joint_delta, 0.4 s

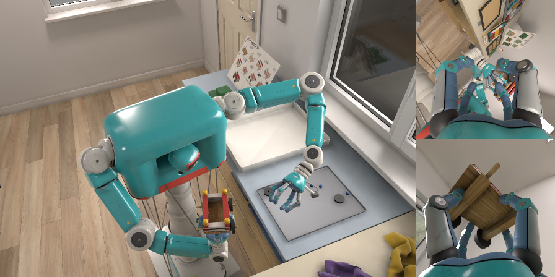R joints 39 -1 -59 58 33 102 94, 384 0 303, 0 0 100, 89 -45 1, 93, tips 0 -53 123, 39 0 123, 0 53 123, -41 0 124. L joints 61 91 -81 118 -16 30 -11, 409 243 228, 24 -85 -47, 97 20 12, 55, tips 0 34 123, 34 0 123, 0 -34 123, -35 0 123. Torso joints 473. Base. Camera 919 -254 1203, -66 31 -68, 48 88 -6

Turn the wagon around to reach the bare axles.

R452463596496403472132485t500542490i451502471m500445480r549502471 L619531346415256543797499t500500500i500500500m500500500r500500500 B500500500
